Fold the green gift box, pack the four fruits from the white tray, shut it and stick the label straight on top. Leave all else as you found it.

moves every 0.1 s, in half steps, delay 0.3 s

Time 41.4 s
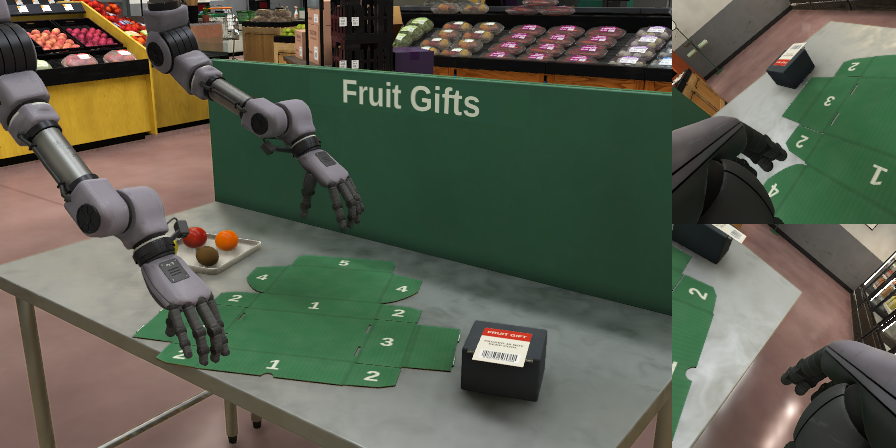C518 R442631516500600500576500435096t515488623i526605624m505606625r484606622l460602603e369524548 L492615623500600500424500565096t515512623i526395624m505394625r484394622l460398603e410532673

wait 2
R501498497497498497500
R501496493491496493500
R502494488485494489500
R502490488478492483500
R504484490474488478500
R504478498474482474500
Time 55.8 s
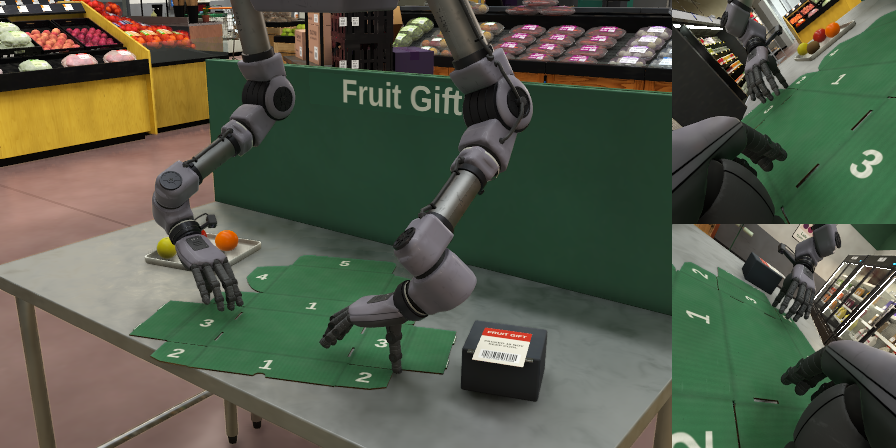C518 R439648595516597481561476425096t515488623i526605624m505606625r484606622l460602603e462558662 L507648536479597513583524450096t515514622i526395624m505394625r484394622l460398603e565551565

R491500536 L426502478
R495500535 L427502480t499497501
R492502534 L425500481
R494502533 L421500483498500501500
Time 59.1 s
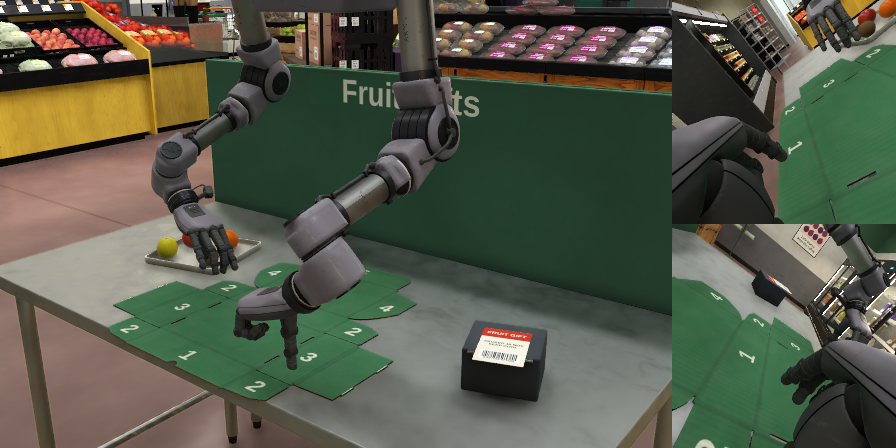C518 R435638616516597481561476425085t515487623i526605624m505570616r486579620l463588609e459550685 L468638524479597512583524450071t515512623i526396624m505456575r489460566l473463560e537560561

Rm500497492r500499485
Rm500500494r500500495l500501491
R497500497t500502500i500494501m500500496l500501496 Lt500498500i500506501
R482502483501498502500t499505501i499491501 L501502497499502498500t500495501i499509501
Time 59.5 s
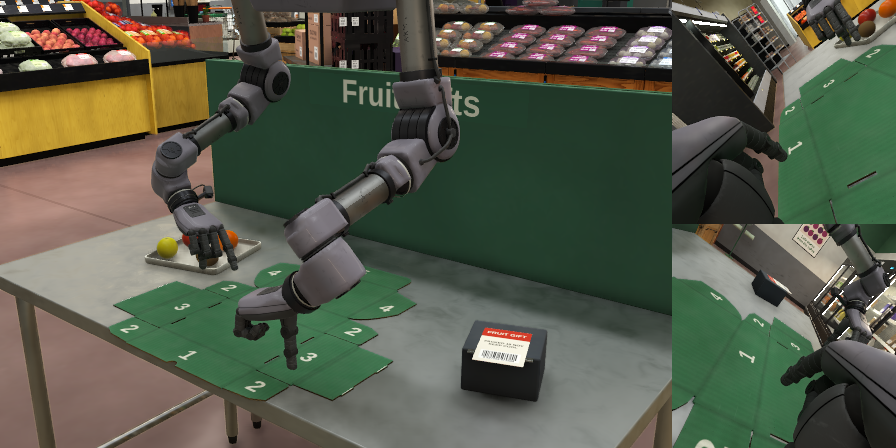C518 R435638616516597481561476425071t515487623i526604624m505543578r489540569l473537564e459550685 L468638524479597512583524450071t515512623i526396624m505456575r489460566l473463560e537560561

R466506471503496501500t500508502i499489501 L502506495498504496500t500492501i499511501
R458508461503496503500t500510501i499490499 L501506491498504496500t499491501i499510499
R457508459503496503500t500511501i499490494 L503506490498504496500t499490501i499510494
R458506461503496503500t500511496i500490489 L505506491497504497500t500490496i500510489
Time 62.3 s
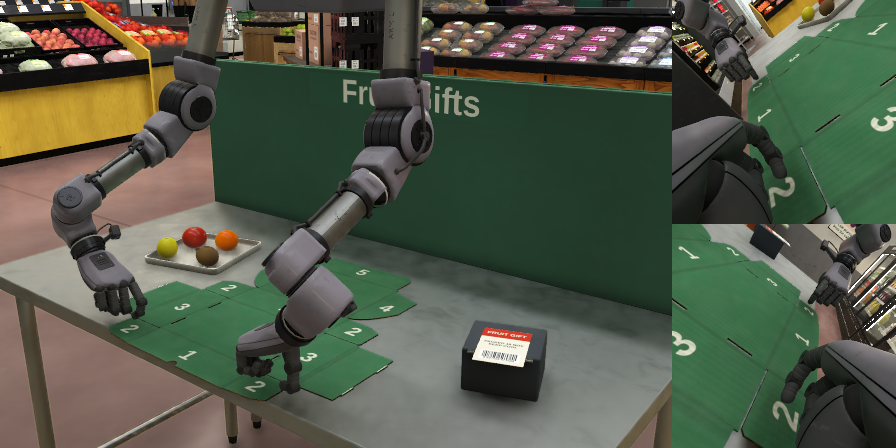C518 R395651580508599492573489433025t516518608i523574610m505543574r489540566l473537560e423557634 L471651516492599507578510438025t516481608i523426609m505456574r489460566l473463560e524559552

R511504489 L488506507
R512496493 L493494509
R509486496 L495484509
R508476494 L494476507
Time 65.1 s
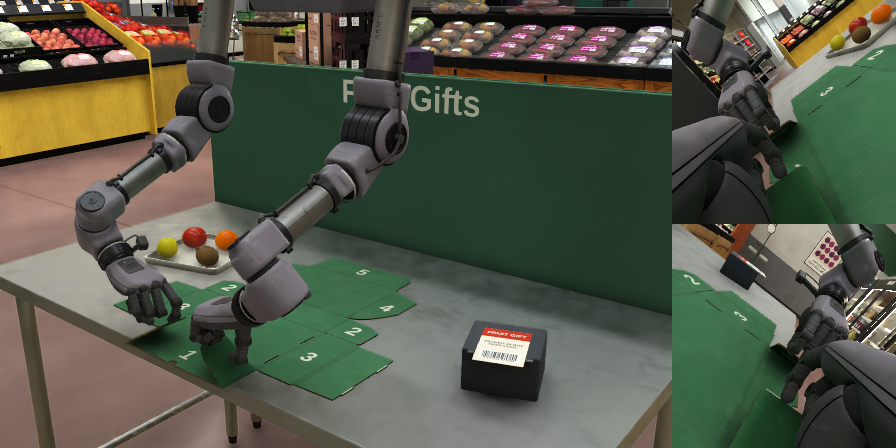C518 R417642562521596481571472436026t515517609i523574610m505543574r489540566l473537560e436559630 L450641534479596517575527440026t515483609i523426609m505456574r489460566l473463560e518560563

R485488610510500509500 L609486503492500490500
R513520620509500507500 L615518533494500492500
R539536616504500505500 L608536557495500493500
R555542607503500503500 L596544571496500495500
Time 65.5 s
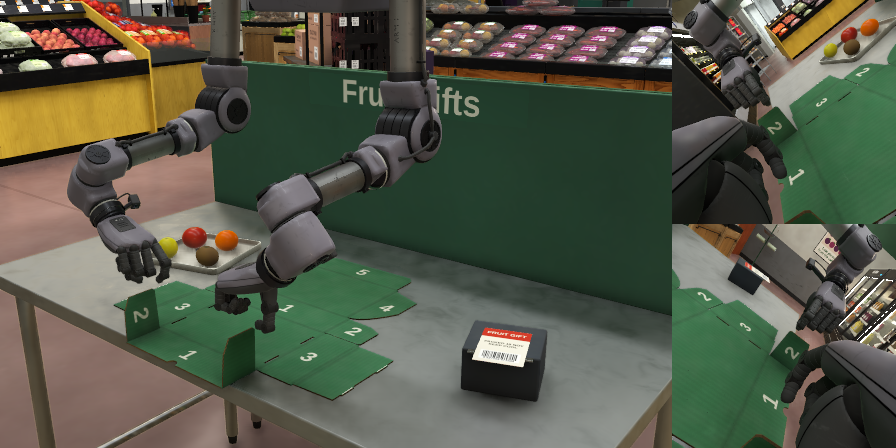C518 R411630579514598487573481434026t515518609i523574610m505543574r489540566l473537560e441561647 L467630531485598511577519439025t515482608i523426609m505456574r489460566l473463560e535560569

R557544606504500505500 L591544575496500495500
R560546603504500505500 L592546577
R559546601503500503500 L591544575498500496500
R552540589503500503500 L581540566498500494500
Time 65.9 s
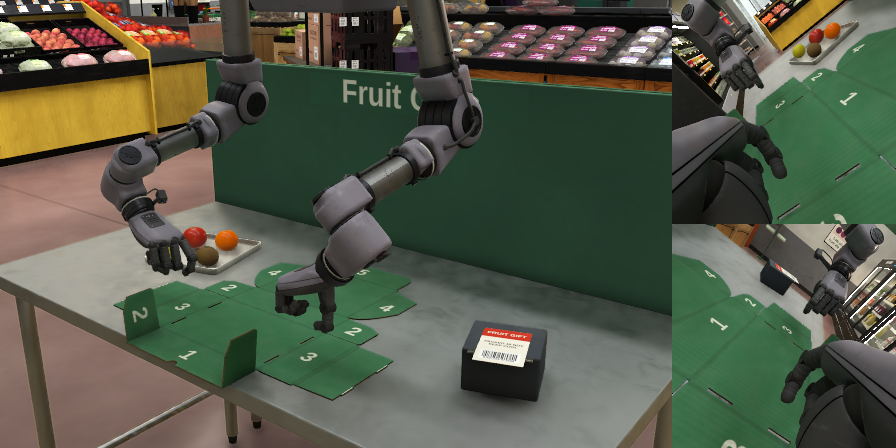C518 R421639603511599490573485433026t515518609i523574610m505543574r489540566l473537560e450558667 L489639545489599508578514439025t515482609i523426609m505456574r489460566l473463560e553556580

R543534578 L569534556
R526520548 L542522535497500499500
R511508517 L515508511
R499500498
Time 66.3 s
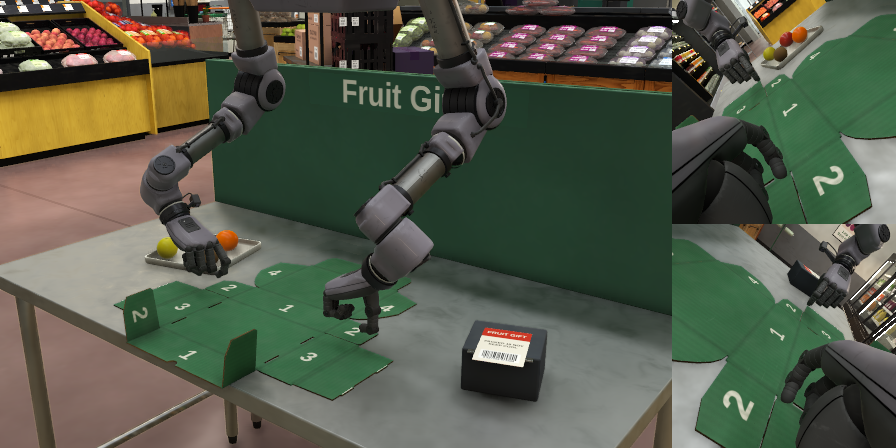C518 R432648623509599492573488433026t515518609i523574610m505543574r489540566l473537560e457553679 L507648560492599507578511439025t515482609i523426609m505456574r489460566l473463560e563550589

hold
R500502500
R502516499 L498516501
R503532497 L495532504
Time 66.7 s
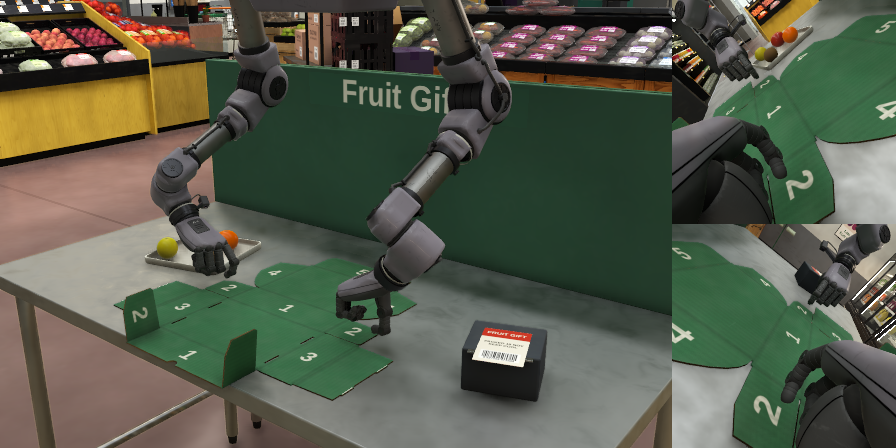C518 R433649625509599492574488433026t515518609i523574610m505543574r489540566l473537560e458553681 L509649561492599506578510438025t515482609i523426609m505456574r489460566l473463560e564550590

R506530493 L492530506
R510516492 L490516508
R510504492501500502500 L490504508
R510496492 L492496508
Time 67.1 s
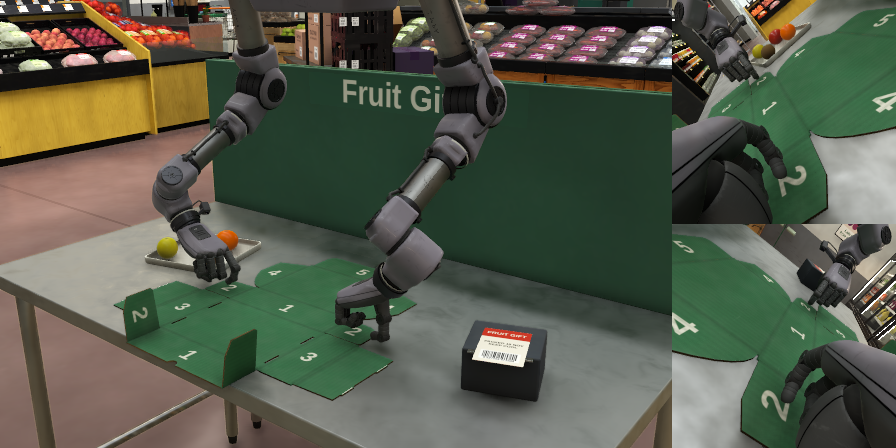C518 R434654625509599492573488433026t515518609i523574610m505543574r489540566l473537560e457554677 L508654562492599506578510439025t515482609i523426609m505456574r489460566l473463560e560552589

R507488495 L494488507
R505480496 L495480504
R507468495t501504499 L492468508t501497499
R511458491 L489458509t501496499
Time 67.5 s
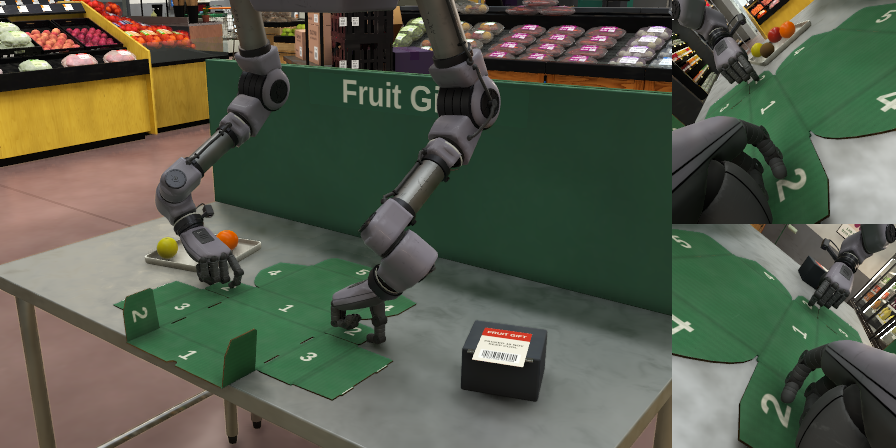C518 R436653623508599493574489433028t515516609i523574610m505543574r489540566l473537560e459554676 L507653563492600506578510438028t515484609i523426609m505456574r489460566l473463560e559552591

R518454486t501505499 L483454516t500495498
R525454481 L476454521t500494498
R533456476t500507498 L468456528t500493498
R537462470 L464462532
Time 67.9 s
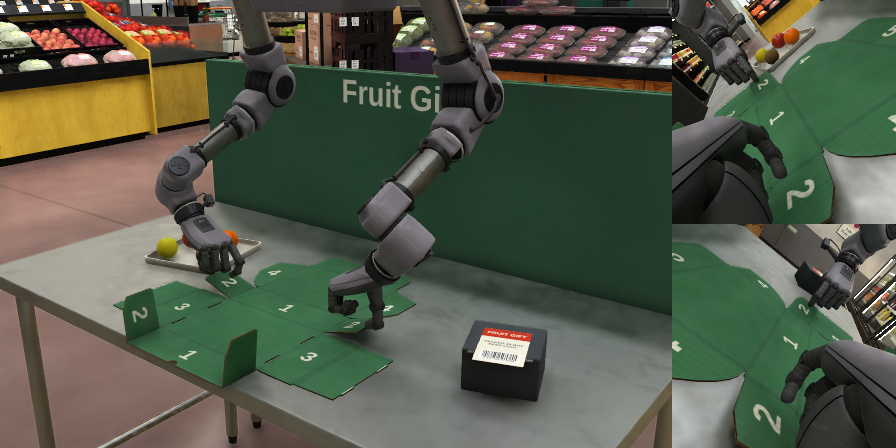C518 R437645622507599493574490433029t516515609i523574610m505543574r489540566l473537560e464552679 L505645565492600505578509438029t516485609i523426609m505456574r489460566l473463560e562549595

R541474468t501508499 L460474534503500501500t501492499
R544482465 L457482537
R548492463498500494500 L454492541503500503500
R548500463495500493500t500504501 L456502540505500507500t500496501
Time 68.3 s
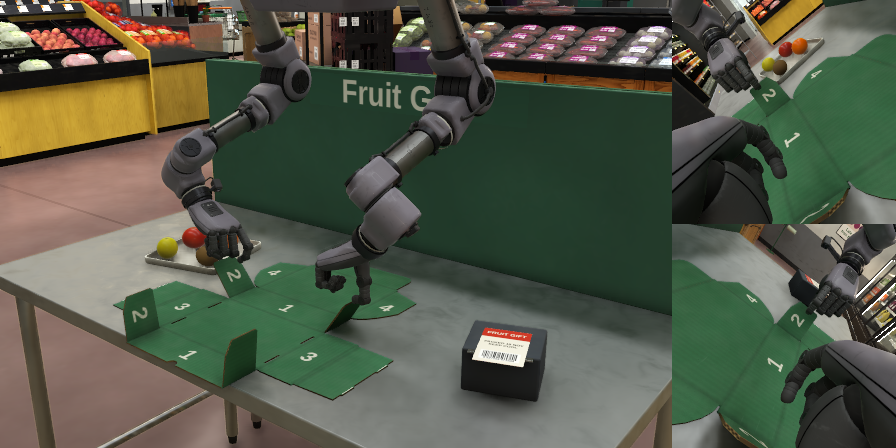C518 R444636616507600493574490433026t515517607i523574610m505543574r489540566l473537560e474550677 L498636570493600505578509438026t515483607i523426609m505456574r489460566l473463560e557547605

R545512467492500490500t500500502 L458512539508500510500
R542522470488500487500t499498502 L464522534512500513500t500503502
R531534476487500484500t499495503 L470534527513500516500t500504502
R522544480484500483500t500496501 L479544517514500518500t500504501
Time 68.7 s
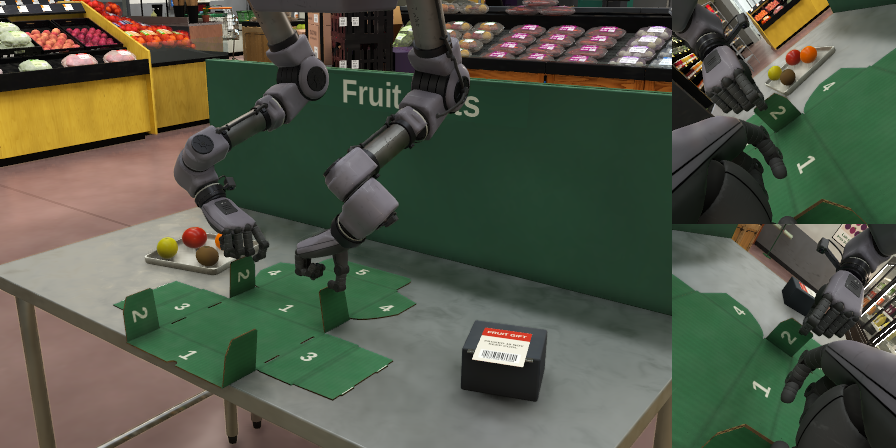C518 R454635608511599490573485433018t516526606i523574610m505543574r489540566l473537560e482549668 L489635579489599508578514439019t516475607i523426609m505456574r489460566l473463560e548547613

R510550492488500487500t500496501 L490552506511500515500t500503501
R498552501492500492500 L501552497506500510500t500503500
R492542508t500498500 L508542494
R489526509 L510526492t499502500
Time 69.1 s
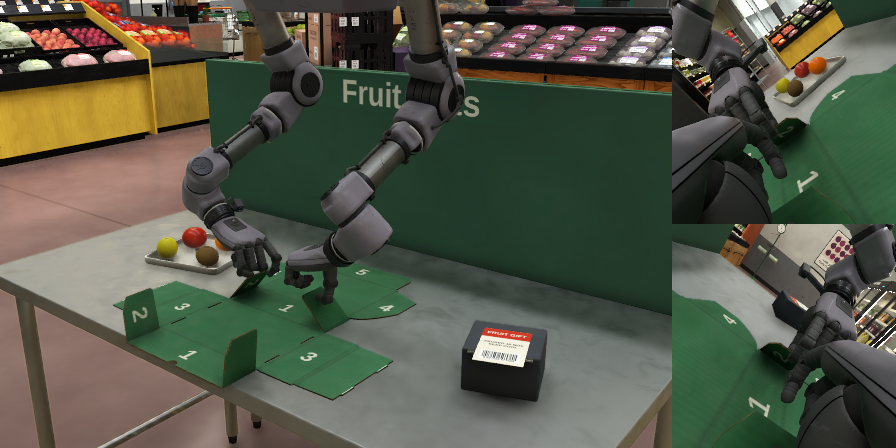C518 R459644604522596481571471436024t516520609i523574610m505543574r489540566l473537560e475553666 L484644583478596517575528440023t516480609i523426609m505456574r489460566l473463560e546551605

R491504510 L510504492
R492482508501500502500t500499500 L510482492499500498500
R486450512504500505500 L517448489498500494500
R474422521507500506500 L524420479495500493500
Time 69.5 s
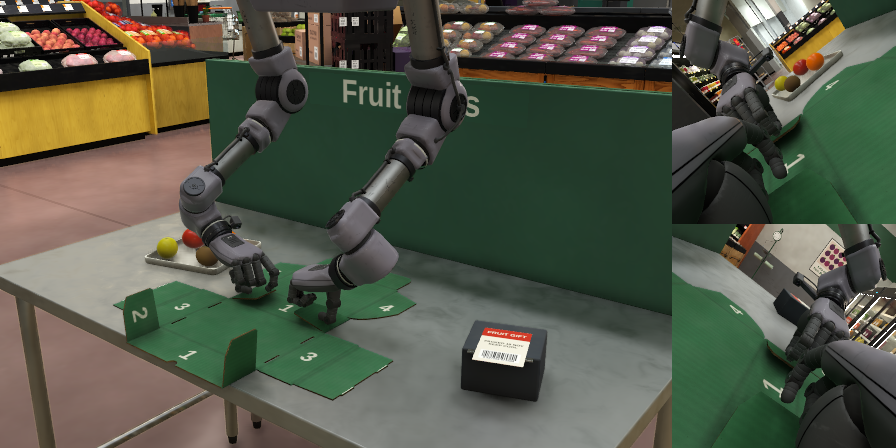C518 R457649605523595479570469436025t516519609i523574610m505543574r489540566l473537560e469555666 L485650581476595519575531441025t515482608i523426609m505456574r489460566l473463560e547553599

R456414525507500506500 L530414462492500492500t500499500
R437428521508500508500 L529428445492500492500
R411462511508500508500t500501500 L521462420494500490500
R390496506508500510500 L511494405494500490500
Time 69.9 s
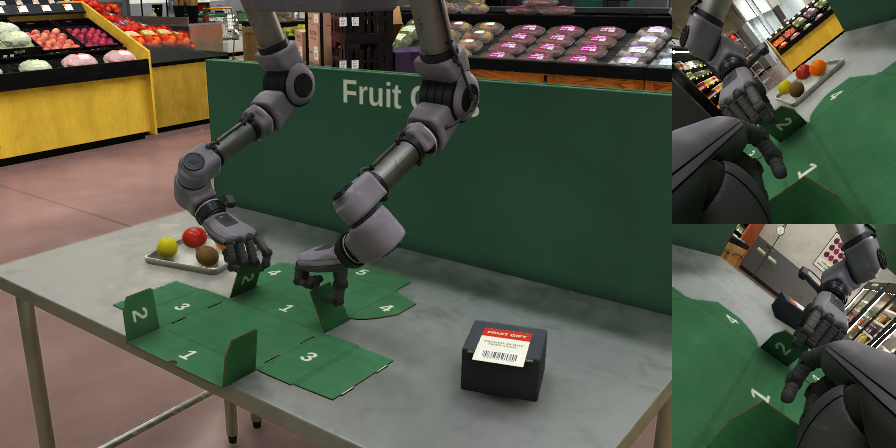C518 R451635610519597483572474435026t515518609i523574610m505543574r489540566l473537560e473551674 L490635576480597515576525440026t515482609i523426609m505456574r489460566l473463560e555549604

R380526508506500508500 L475524428492500492500
R388548518505500507500 L444546469492500492500
R392558527505500507500 L425556496495500493500
R395560524504500505500 L422558500495500493500
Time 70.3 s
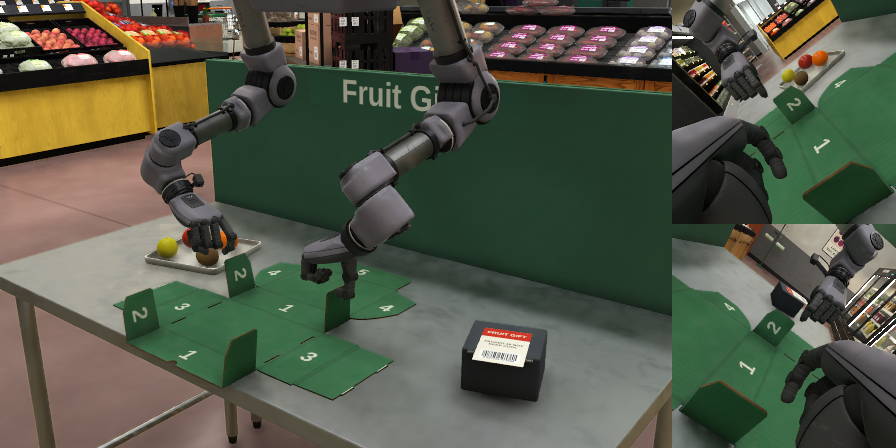C518 R429633612513598488573482434025t515519609i523574610m505543574r489540566l473537560e456554678 L492633559487599510577516439025t515481609i523426609m505456574r489460566l473463560e557552593

R405554517504500505500 L430552498495500493500
R418544516504500505500 L440544501496500495500
R453526513 L466526501
R487508505
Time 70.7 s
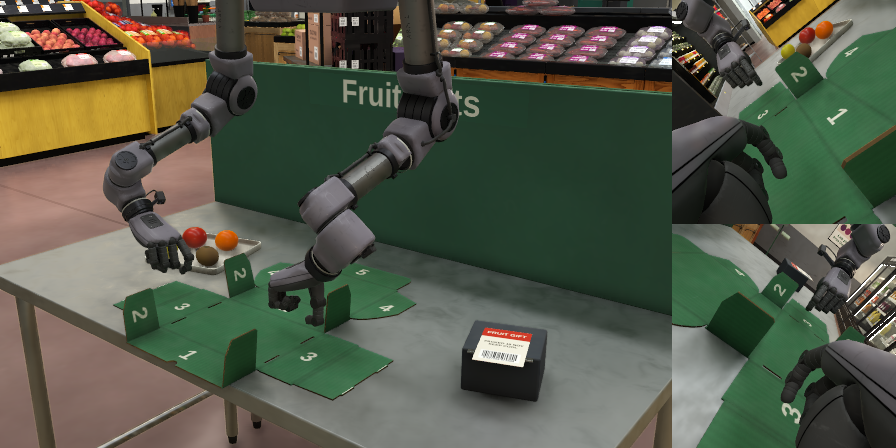C518 R407645617510599492574487433025t515519609i523574610m505543574r489540566l473537560e436556673 L476645558492599507578511438025t515481609i523426609m505456574r489460566l473463560e537557592

hold
R504502498 L503500501
hold
R500502500 L498502501
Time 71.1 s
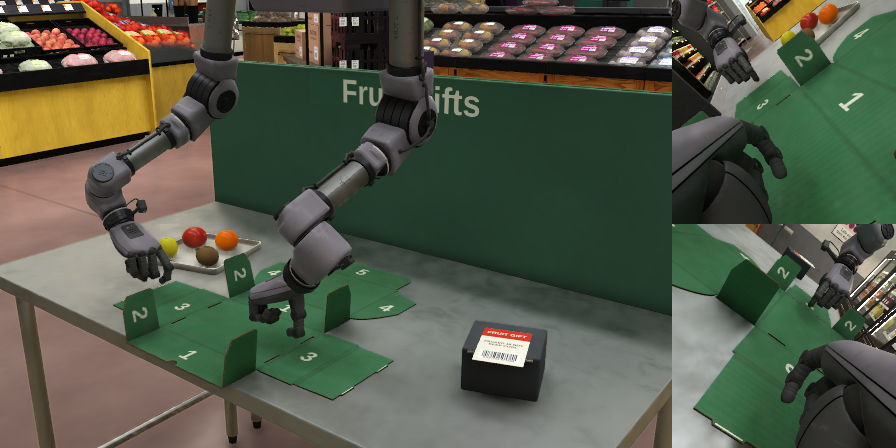C518 R401649619509599492574488433025t515519609i523574610m505543574r489540566l473537560e431556670 L472648558493600506578509438025t515481609i523426609m505456574r489460566l473463560e531558591

R502516499 L499516503497500497500
R503532497 L497530503496500495500
R502530495 L497530503496500495500
R505518496 L498522501
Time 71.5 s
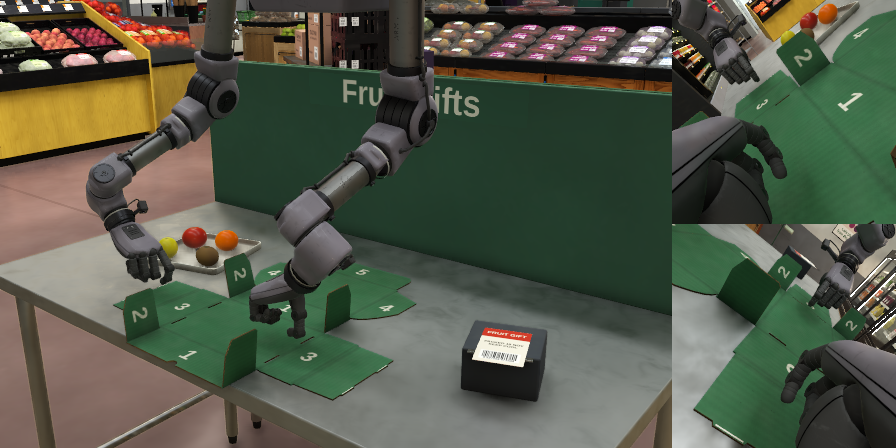C518 R401650619509599493574489433025t515519609i523574610m505543574r489540566l473537560e431556669 L472649559493600505578508438025t515481609i523426609m505456574r489460566l473463560e531558591

R508508494 L499514503
R513504490 L500508500
R514496492500500500500t500500501 L503508501500500500500t500500501
R509488496
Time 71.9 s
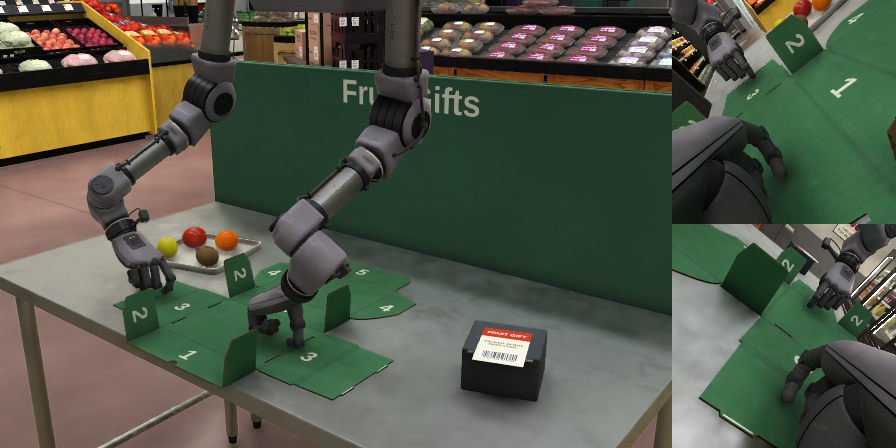C518 R401654618508599493574489433025t516518608i523574610m505543574r489540566l473537560e430557665 L471654559496600503578505438025t515482607i523426609m505456574r489460566l473463560e528558590

R506478498t500501500 Lt500501502
R507472495 L501506502
R511460491t500503499 Lt499501503
R520450485t500504499
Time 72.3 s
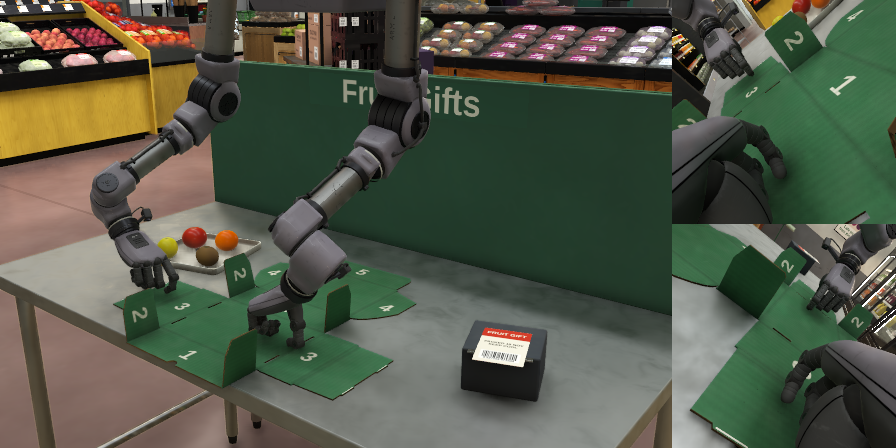C518 R403652616508599493574490433027t515516609i523574610m505543574r489540566l473537560e433557667 L471654559497600502579504438025t516481607i523426609m505456574r489460566l473463560e528558591

R529448477
R537454470t501506499
R535468470t501507498 Lt499500503
R524482479
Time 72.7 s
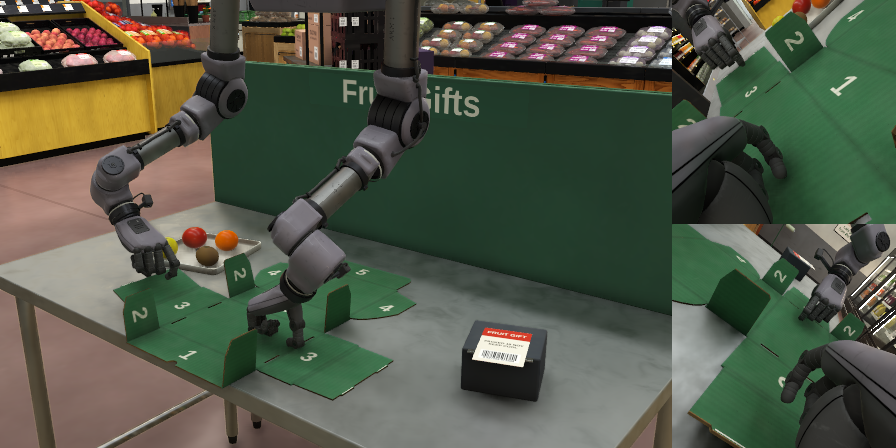C518 R406642614507600493574490433029t515515609i523574610m505543574r489540566l473537560e438556672 L471654559497600502579504438026t516482608i523426609m505456574r489460566l473463560e528558591

R502502499t500507499
R478520520t500507500
R462546533497500497500
R461564536496500495500 Lt498502503
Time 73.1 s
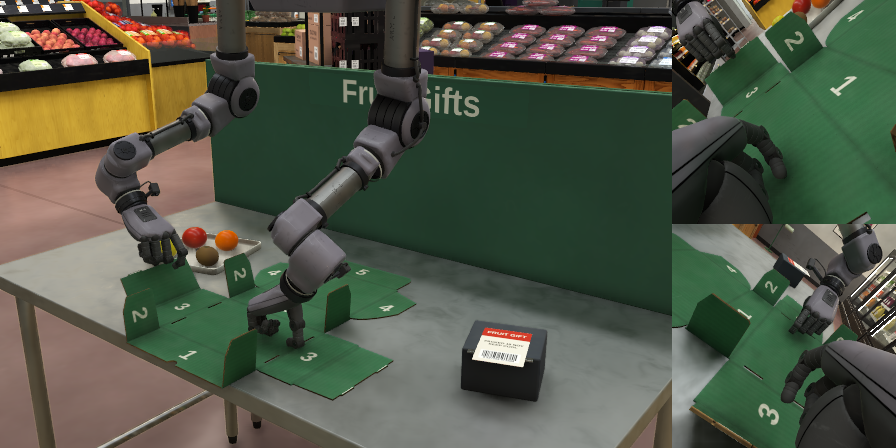C518 R409637611508599493574490433026t515517608i523574610m505543574r489540566l473537560e441557673 L471654559497600502579504438024t516481608i523426609m505456574r489460566l473463560e528558591

R485556515495500493500
R513534490496500495500
R531492474496500495500t501502500 Lt498502503
R538452467496500495500
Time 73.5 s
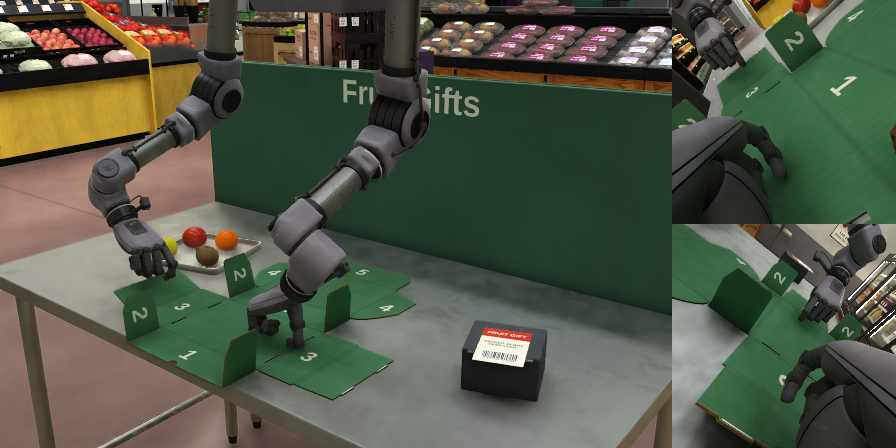C518 R403649617511599491574486434023t515520608i523574610m505543574r489540566l473537560e432557669 L471654559497600502579504438025t516481608i523426609m505456574r489460566l473463560e528558591

R544430465496502495500t501508498 Lt499500503
R549428462495502493500t501509498 Lt499499503
R551434462495500493500t501509498
R551436462495500493500t501505500 Lt499499503
